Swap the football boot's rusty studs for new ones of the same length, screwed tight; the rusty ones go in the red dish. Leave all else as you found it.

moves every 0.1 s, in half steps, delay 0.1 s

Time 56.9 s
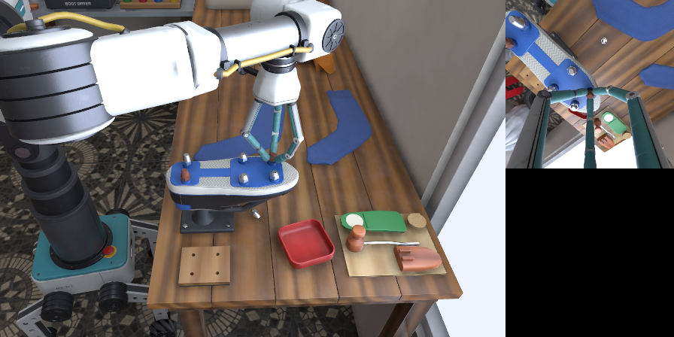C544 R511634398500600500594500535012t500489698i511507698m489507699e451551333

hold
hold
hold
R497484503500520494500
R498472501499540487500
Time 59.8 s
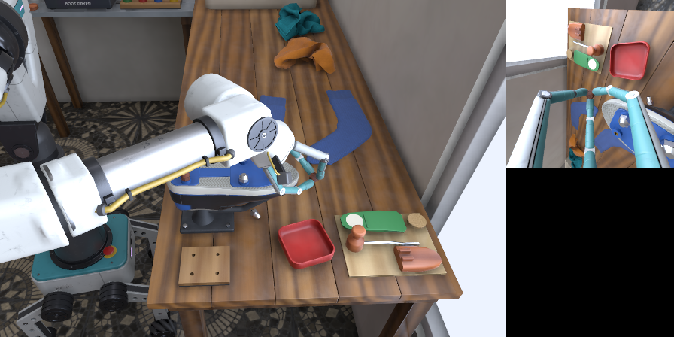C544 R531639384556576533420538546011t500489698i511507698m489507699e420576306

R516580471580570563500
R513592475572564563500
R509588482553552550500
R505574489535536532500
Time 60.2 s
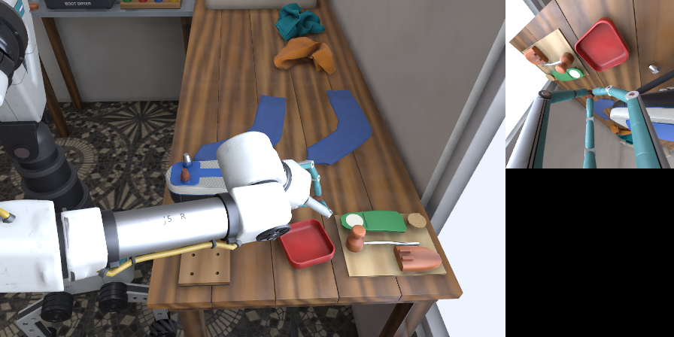C544 R533651380545576548439488578011t500489698i511507698m489507699e422578306

R501544496518520517500t500513495i480492492m521487490
Rt500510497i484494494m517489492
hold
R495498503
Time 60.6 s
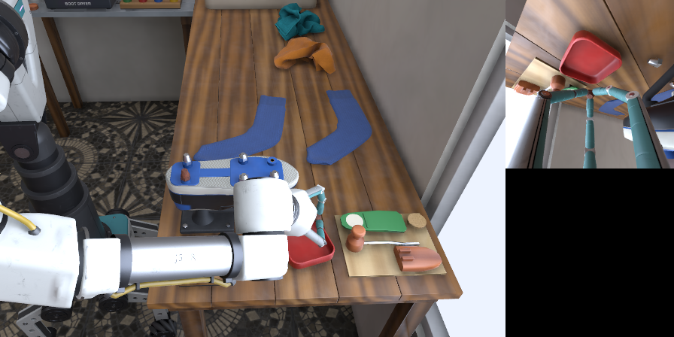C544 R534661379542574552455466583012t500489698i511507698m489507699e424579307

hold
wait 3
R497494503
hold
hold
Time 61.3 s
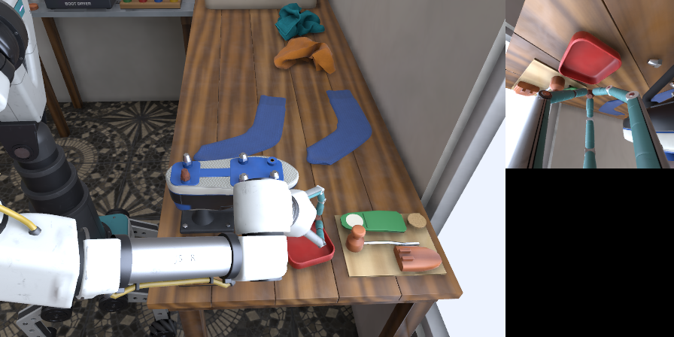C544 R534661379542574552455466583012t500488699i511507698m489507699e424579307

hold
R498512501
R498528501e513498506
R498542501e516496509
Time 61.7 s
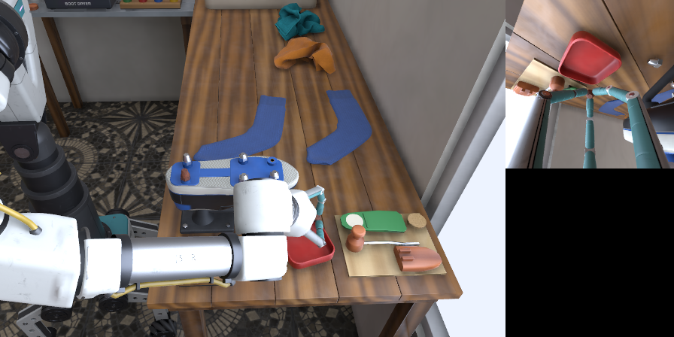C544 R534662379542574552455466583012t500488699i511507698m489507699e424579307

R498546499500502500500e518496509
R498542499
R498536501t500508497i488495496m513492494
R498522501t500503499i496498499m505497498
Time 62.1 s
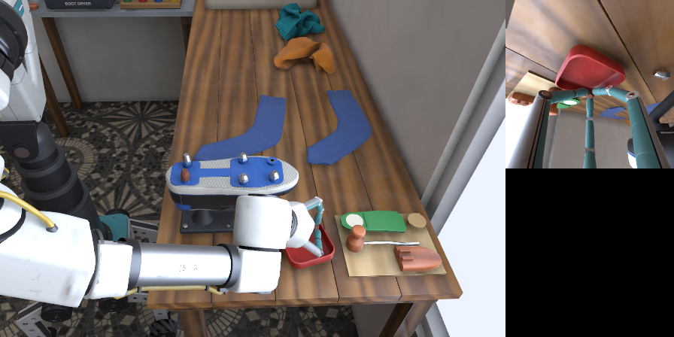C544 R534670379542574552456466583012t500488699i511507698m489507699e427578309

Rt500499500i501500500m499500500
Rt500499500i501501500m499500500
Rt500498500i501501500m499501500
Rt500498500i501501500m498501500
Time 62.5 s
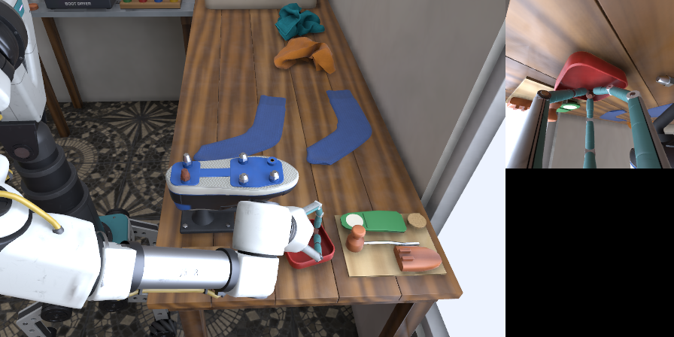C544 R534672379542574552456466583016t500486699i513507699m487508699e428579309

Rt500497500i502501500m498501500
Rt500497500m498501500
Rt500497500i502501500m498501500
hold
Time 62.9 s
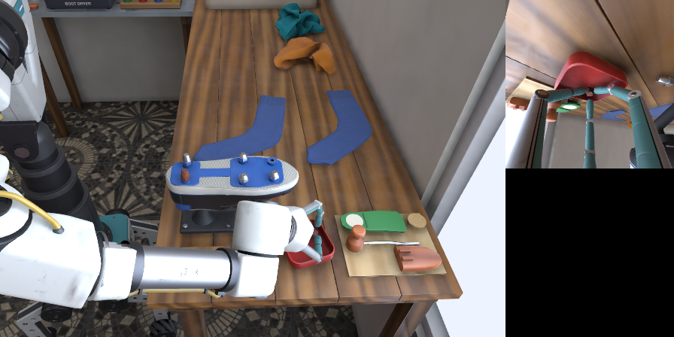C544 R534672379542574552456466583022t500483699i515509699m485509699e428579309

Rt500499501i501501501
Rt500499501
Rm499500500
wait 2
R496464501t500498500i502501500m498501501e495484496
R498430501498500499500e488476492
R500394500495500495500m499500500
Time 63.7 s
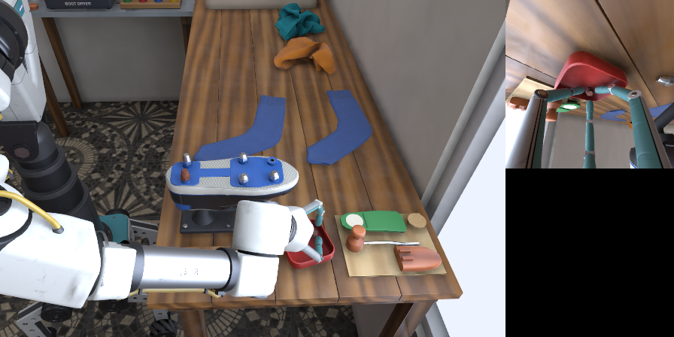C544 R534671379542574552456466583026t500480700i517510700m483510699e428578309

R502380501488502491500
R505370504480504482500
R506368508471506476500
R500372523460506471500e486434505
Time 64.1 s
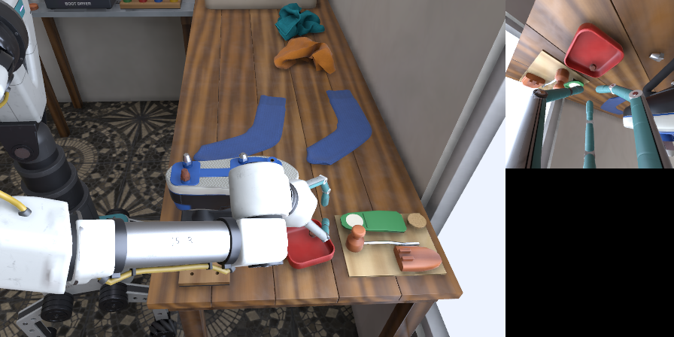C544 R535653378547575548455473585029t500479700i518511700m482510699e423572307

R490378539450508470500e502404521
R473396561447508475500e522366548
R456416579446506483500e538344574
R439446593451502497500e550346597
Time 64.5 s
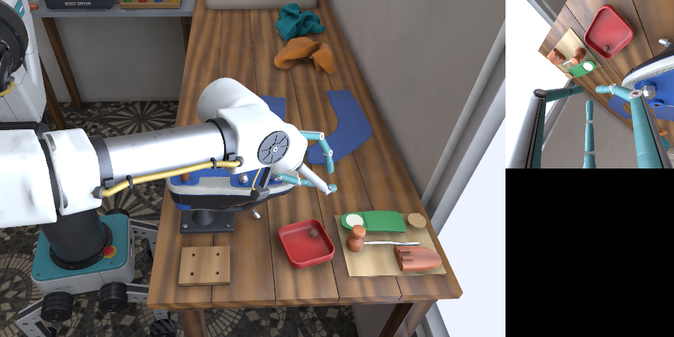C544 R534631384561576523457507590029t500479700i518511700m482510699e425550314

R427470600456500509500
R420496603465496522500
R418512602473494530500
R418528598480492536500e565462590
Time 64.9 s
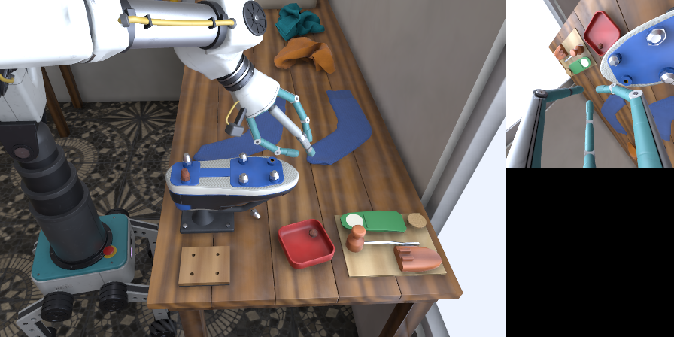C544 R524627397559581506456526586029t500479700i518511700m482510699e432532329

R421538594485492541500e572502569
R425550587490492545500e579536553
R426560582493492548500e583562539
R432572575497490551500e581568538
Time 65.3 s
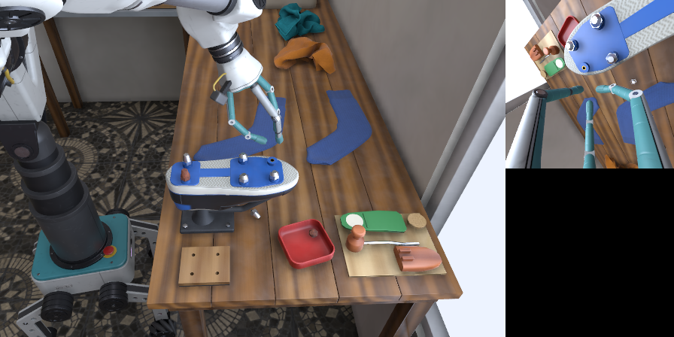C544 R510634413539592498447524581029t500479700i518511700m482510699e444528343

R437582566501490550500e576572541
R448592554502492546500e568570539
R459596543504492538500
R474590526504494524500
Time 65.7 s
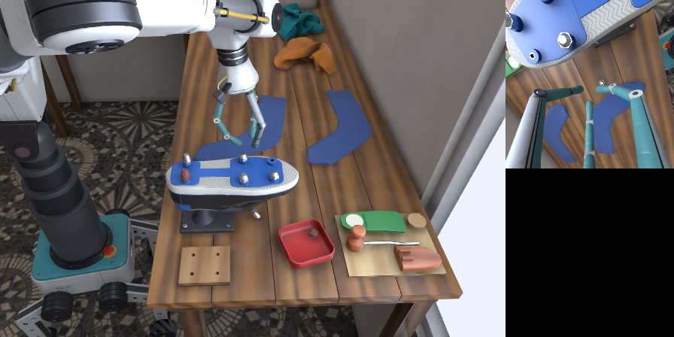C544 R496650426508600498437506578029t500479700i518511700m482510699e460541353

R484574514
R492546506
hold
R498504501500500500500
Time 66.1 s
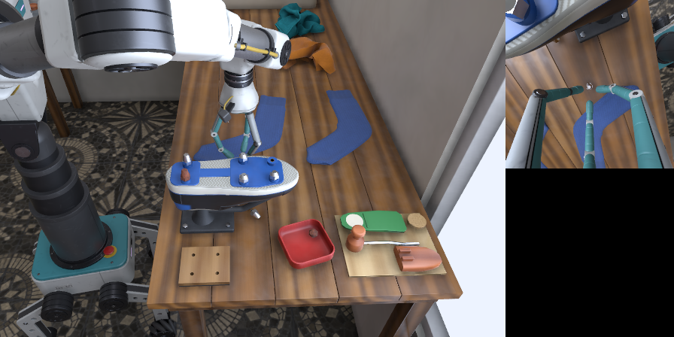C544 R493662428500600500435500576029t500479700i518511700m482510699e464546356

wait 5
R500498500
hold
hold
hold
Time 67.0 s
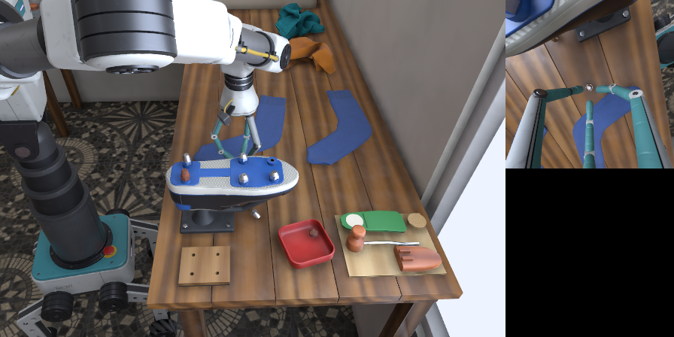C544 R494662428500600500435500576029t500479700i518511700m482510699e464546356

R498498501
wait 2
R498514501500498500500
R498530499
R500544500500496500500
R500548500e515536504
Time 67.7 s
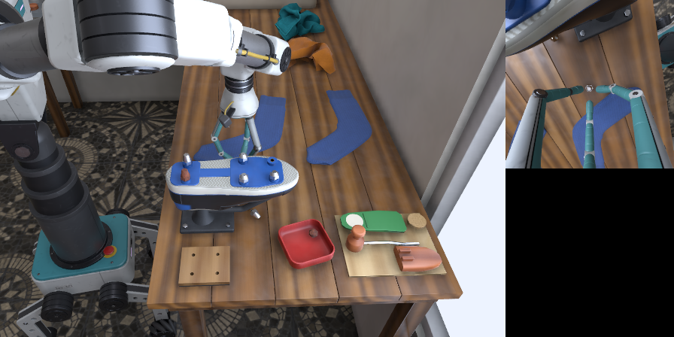C544 R494664428500600500435500576029t500479700i518511700m482510699e465547356

R499542502
R496536501
R498520501
hold
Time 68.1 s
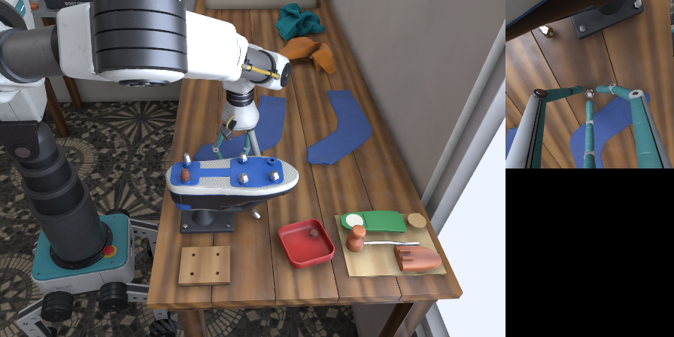C544 R494673428500600500434500575029t500479700i518511700m482510699e467552358

R498502501
Rt500504500i497498500m502499500
Rt500506500i495497500m504498500
Rt500506500
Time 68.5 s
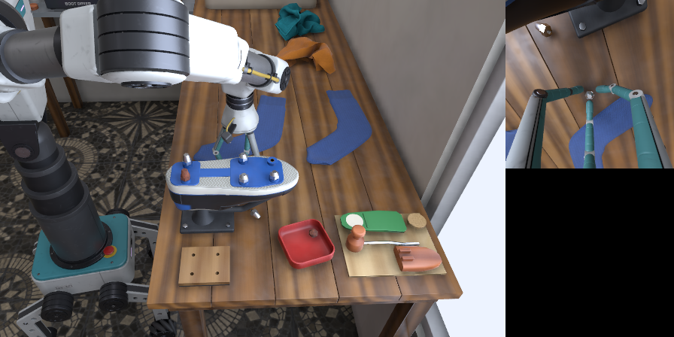C544 R494674428500600500434500575028t500480700i518510700m482510699e467552358

Rt500505500i495497500m504498500
Rt500501500i499499500m501500500
Rt500506498i492495497m507496498
Rt500513495i484491493m516491494
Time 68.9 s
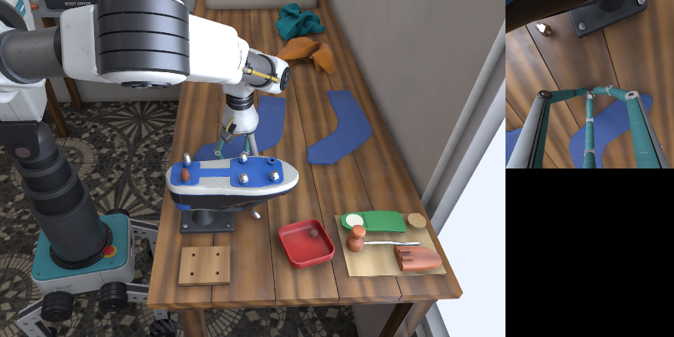C544 R494674428500600500434500575016t500486700i512507700m487508699e467552358

Rt500519493i477487490m523487490
hold
Ri478487490m522487490
Rt500515494i479487490m521487490
